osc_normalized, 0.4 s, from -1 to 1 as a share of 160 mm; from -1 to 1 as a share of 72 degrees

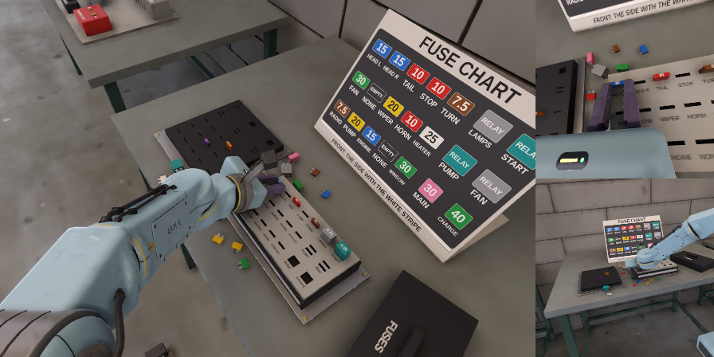R 508 391 54, 89 0 -46, 0 -100 -1, 18. Base. Camera 253 67 585, 37 51 -78, 82 -57 2

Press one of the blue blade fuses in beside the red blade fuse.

[-0.008, -0.015, 0.031, 0.003, -0.009, 0.001, 0.10, 0.000, 0.000, 0.000]
